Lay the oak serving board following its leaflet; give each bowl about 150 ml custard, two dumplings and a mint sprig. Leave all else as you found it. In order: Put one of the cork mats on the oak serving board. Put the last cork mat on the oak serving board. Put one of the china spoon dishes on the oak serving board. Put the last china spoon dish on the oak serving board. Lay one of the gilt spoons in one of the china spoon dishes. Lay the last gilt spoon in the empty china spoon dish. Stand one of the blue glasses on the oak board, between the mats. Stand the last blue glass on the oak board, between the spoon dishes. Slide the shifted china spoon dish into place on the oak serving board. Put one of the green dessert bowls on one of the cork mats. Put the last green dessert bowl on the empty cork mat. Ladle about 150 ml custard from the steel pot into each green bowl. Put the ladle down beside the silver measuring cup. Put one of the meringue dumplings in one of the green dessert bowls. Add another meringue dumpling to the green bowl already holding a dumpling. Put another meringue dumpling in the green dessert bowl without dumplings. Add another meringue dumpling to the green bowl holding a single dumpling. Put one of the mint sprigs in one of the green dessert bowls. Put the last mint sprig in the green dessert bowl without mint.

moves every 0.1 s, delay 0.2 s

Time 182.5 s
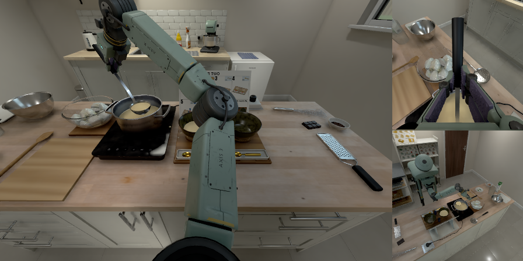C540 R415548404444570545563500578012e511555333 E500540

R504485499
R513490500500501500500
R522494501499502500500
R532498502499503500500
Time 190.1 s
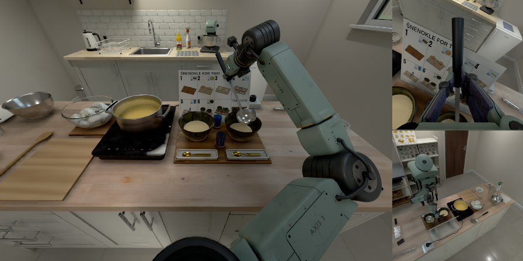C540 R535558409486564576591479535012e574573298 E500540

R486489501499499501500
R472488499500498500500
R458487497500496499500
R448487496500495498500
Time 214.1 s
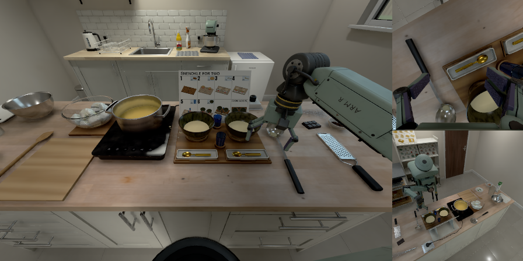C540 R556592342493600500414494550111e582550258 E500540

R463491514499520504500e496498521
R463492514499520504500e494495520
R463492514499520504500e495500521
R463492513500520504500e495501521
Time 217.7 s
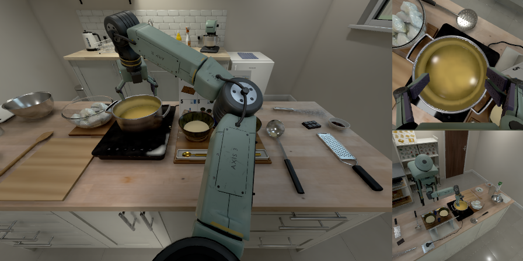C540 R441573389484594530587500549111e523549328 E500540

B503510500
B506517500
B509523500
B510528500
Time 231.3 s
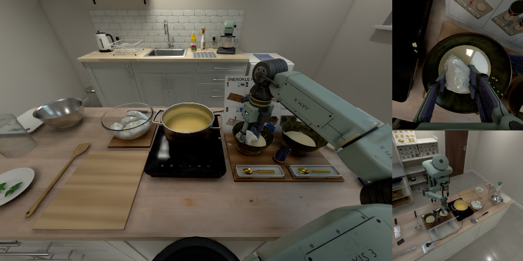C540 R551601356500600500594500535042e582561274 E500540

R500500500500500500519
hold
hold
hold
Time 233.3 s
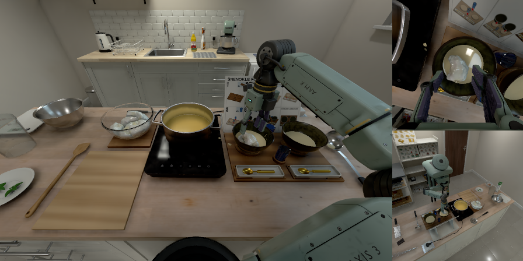C540 R551589356500600500594500535062e580555275 E500540

R461478510503499502540
R450484514504498502537
R444490516504498502500
R443495516504498502500
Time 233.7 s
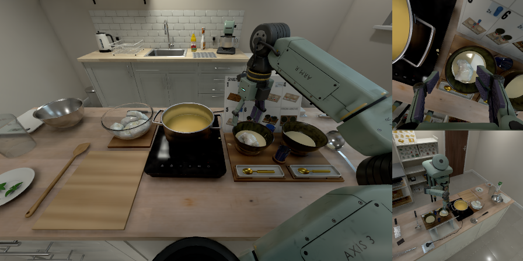C540 R539579359498600503593501536087e575549282 E500540

R443497517505498502500
R442498517506498503500
R442498517506498503500
R443498516506497503500
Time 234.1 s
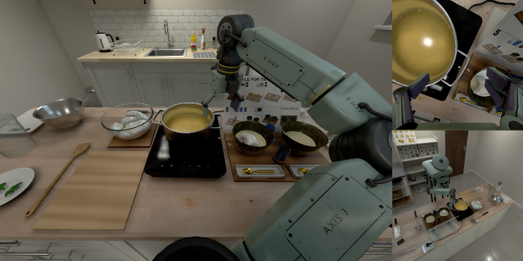C540 R515576366496599510592500539111e567546293 E500540

R443498516506497503500e476504532
R443498517505498503500e475510534
R442498517505498503500e471506533
R442496517506498503500e469501528
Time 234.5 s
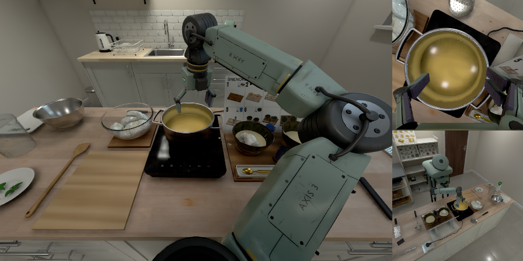C540 R492575373492598517591500543111e557546306 E500540

R444496516506498503500e467507530
R443496517505498503500e463508529
R443497517505498503500e461503525
R448497515505498502500
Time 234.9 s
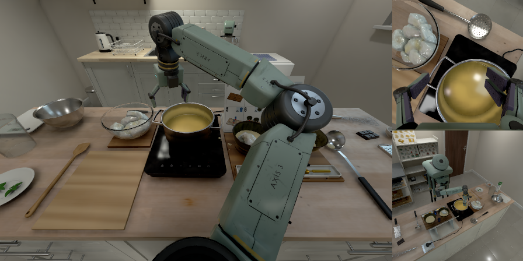C540 R468574380487596523589501545111e542548319 E500540

R452496513505498502500
R462497512e470504514
R472498509503499501500e475510514
R484500506e486509509
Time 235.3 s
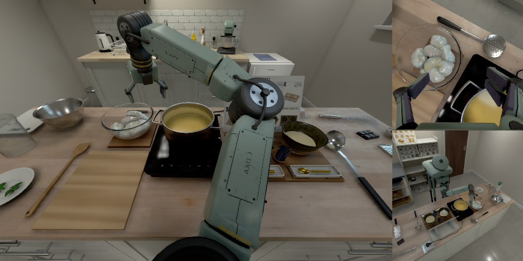C540 R446573386484595528588500548111e527548326 E500540

R492499503
R497499501
R498500501
R498500501
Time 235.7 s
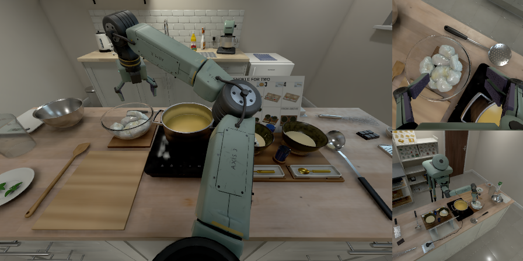C540 R440572388484594530588500548111e522550329 E500540

hold
hold
hold
R492502495
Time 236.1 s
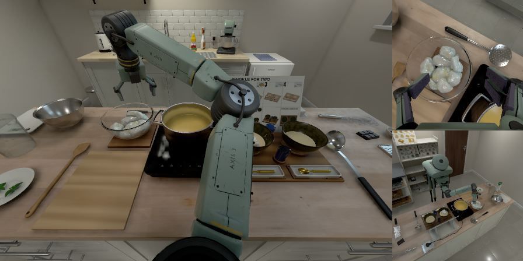C540 R439572389484594530588500548111e522550329 E500540

R483504490
R475505486
R473505485
R475505486
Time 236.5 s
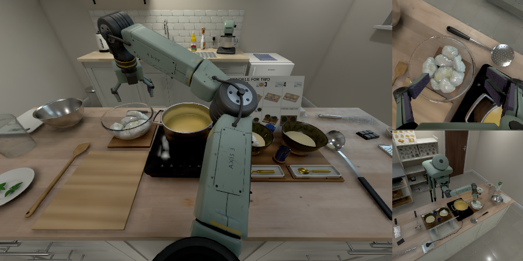C540 R435573386484594530588500548111e519549329 E500540

R480504489
R486503492
R490502494
R494501497
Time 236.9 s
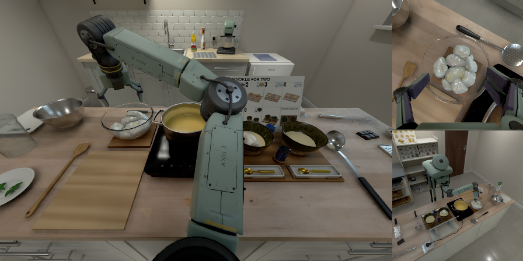C540 R426575381484594530588500548111e514549330 E500540

R497500499
R499500499
R499500499
hold
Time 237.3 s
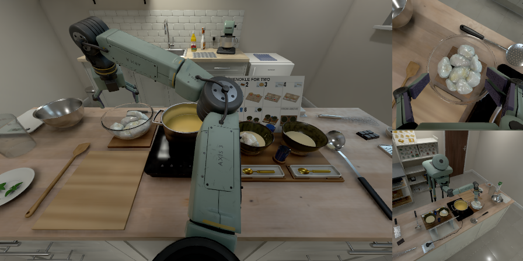C540 R423576380484594530588500548111e512549330 E500540

hold
hold
R503502505497498498460
R507504510495495496460
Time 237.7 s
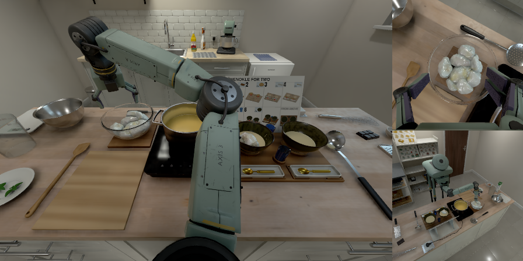C540 R423576380484594530588500548111e512549330 E500540

R508505513493493496460
R509504512493493495460
R508504512493493495460
R508504513494493495460
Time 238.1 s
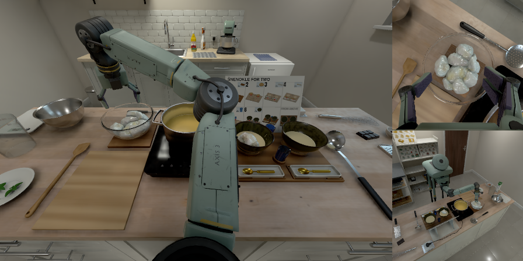C540 R426577384486597522584500554096e508550331 E500540

R509505513494493495462
R509505513494493495500
R508505513494493494500
R508507513494493494500
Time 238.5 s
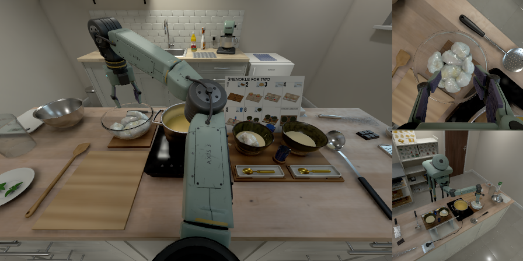C540 R429579389492599511578499563060e501551332 E500540

R508513512494493495500
R507520511495494496500
R504527507497497497500
R501530502
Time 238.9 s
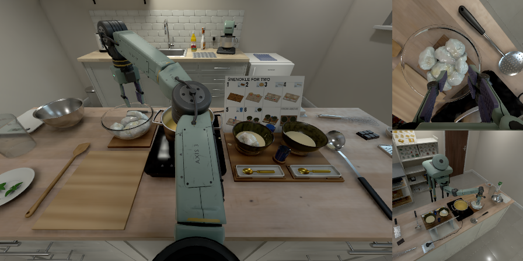C540 R433583394498600501571500570045e493554333 E500540

R501529500
R500525499
R499520499
R497517498
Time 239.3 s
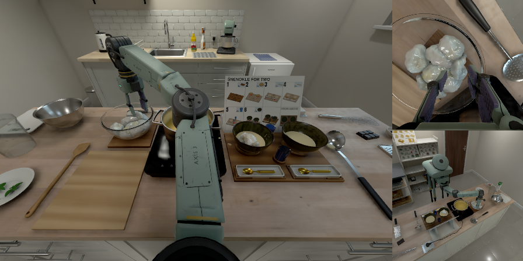C540 R434595395500600500570500572045e497559335 E500540

R498513498
R498511497
R499508498
R499506499
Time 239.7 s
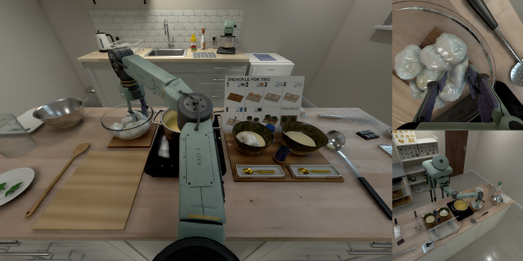C540 R433601394500600500570500571045e498562336 E500540

R499503500
hold
hold
hold
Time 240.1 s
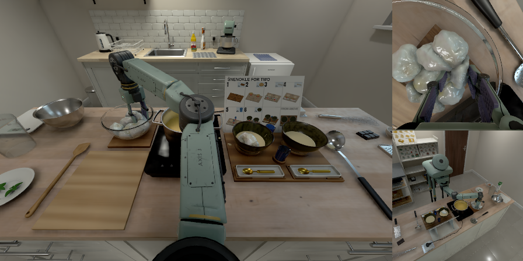C540 R432603394500600500570500571045e499563336 E500540

R500501500500500500477
hold
hold
hold
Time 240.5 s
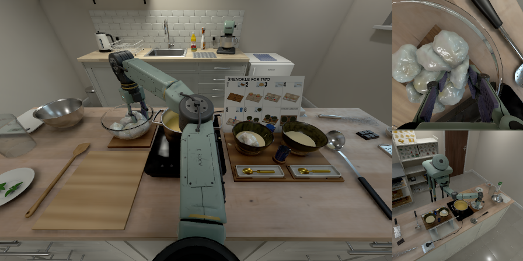C540 R432603394500600500570500571043e499563336 E500540

hold
hold
hold
hold
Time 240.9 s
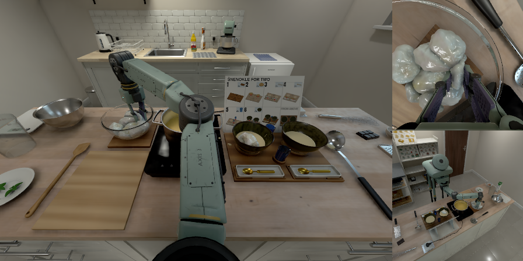C540 R432603394500600500570500571022e499563336 E500540

R500497500
R500491500
R500485500
R500481499
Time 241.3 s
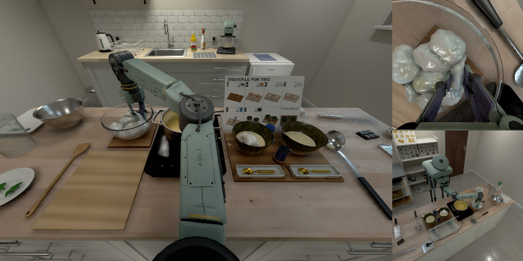C540 R432602394500600500570500571022e498562336 E500540

R500476500
R500470500
R499469500
R500471500
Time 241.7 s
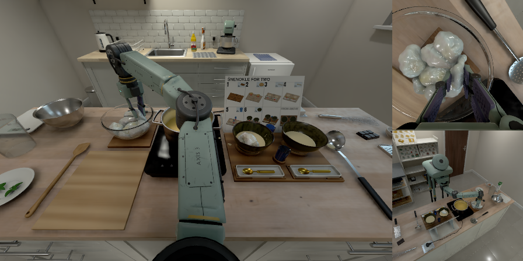C540 R432594394500600500570500571022e495558335 E500540

R500477500
R500484500
R500490500
R500495500
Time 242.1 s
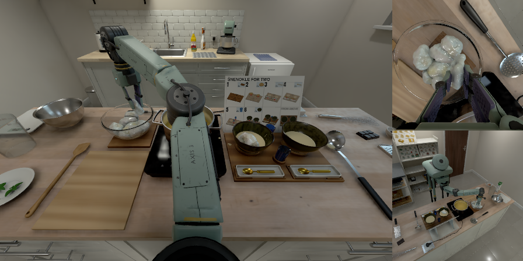C540 R432583394500600500570500571022e491553333 E500540

R500497500
hold
hold
hold
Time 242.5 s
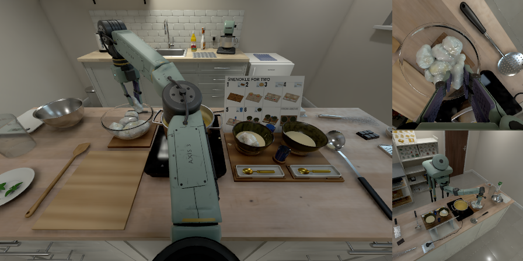C540 R432580394500600500570500571022e490552332 E500540

R504490499
R509480497
R522473494501502500500
R535474491501503500500
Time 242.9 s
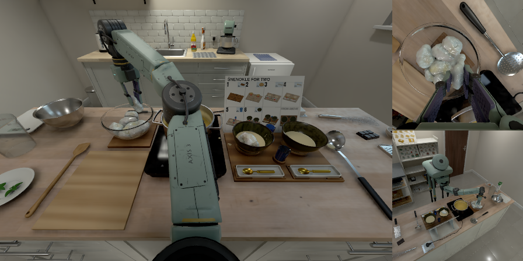C540 R433578393500600500570500571022e490550331 E500540

R546478488501504500500
R550482486501505500500
R553486485501505499500
R553489486501505499500e550498489
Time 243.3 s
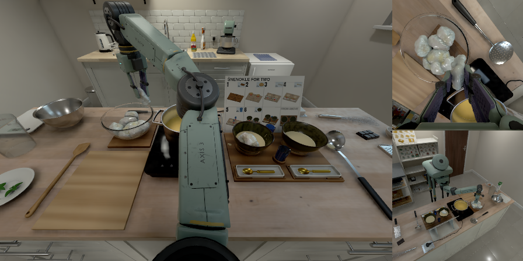C540 R448568389500600502573499568022e508545329 E500540

R555491486501505499500
R554494486501505500500
R554496486501506500500
R555497486500506499500
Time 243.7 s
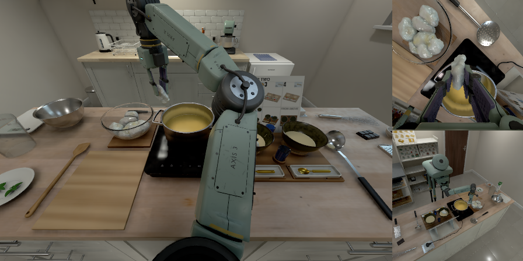C540 R470564383501600505578496563022e529544323 E500540

R555499487500506499500
R555500486501506499500
R555502486501506499500
R554503486501506499500
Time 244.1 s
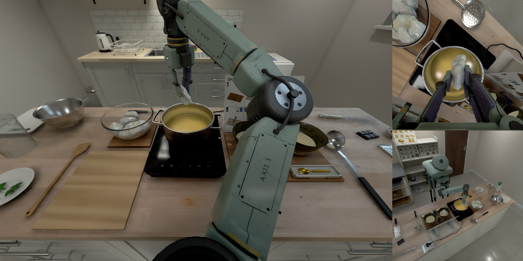C540 R493563378502600507583495556022e547545313 E500540

R553505487501505500500e534499466
R554506486501505500500e532498463
R554508486501506499500
R553511486501506499500
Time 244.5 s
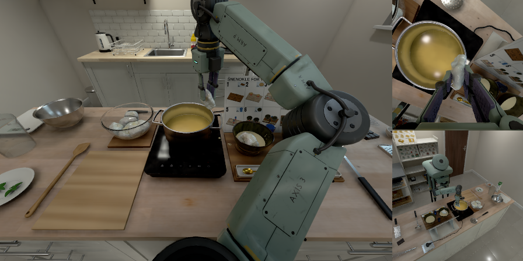C540 R515564372503600509587493549022e562545300 E500540

R552513486501505499500
R553515486501505499500e523503462
R549517486501505499500e520503462
R547519486501505500500e518507466
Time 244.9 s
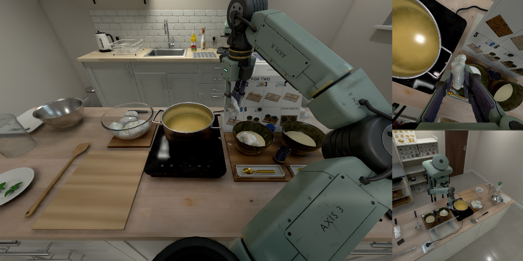C540 R537569366505599511590491542022e573549286 E500540

R541520488501504500500e516514473
R533520491501503499500
R521520494
R512521496
